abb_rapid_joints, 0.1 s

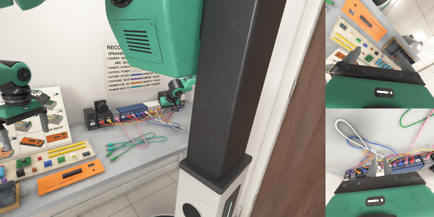R joints 0 56 -52 119 0 -66 84, 387 -320 112, 48 -15 -87, 30 95 0, 20. L joints 19 68 -52 125 54 -78 77, 368 341 212, 0 0 -100, -41 91 0, 110. Torso joints 840. Base. Camera -291 397 548, 64 -66 -39, -70 -71 5
T_ROB_R: MoveAbsJ [-0.5,55.6,-51.9,118.8,0.4,-66.2,84.4], vmax, fine, tool0;
T_ROB_R: g_MoveTo 19.9;
T_ROB_L: MoveAbsJ [18.6,68.3,-52.4,125.3,53.6,-78.0,76.5], vmax, fine, tool0;
T_ROB_L: g_MoveTo 110.0;
Set_torso [840.0];
Set_base [0.0,0.0,0.0];

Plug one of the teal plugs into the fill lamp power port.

T_ROB_R: MoveAbsJ [-4.6,51.5,-53.3,120.9,-6.5,-71.2,88.0], vmax, fine, tool0;
Set_base [0.1,0.0,0.0];
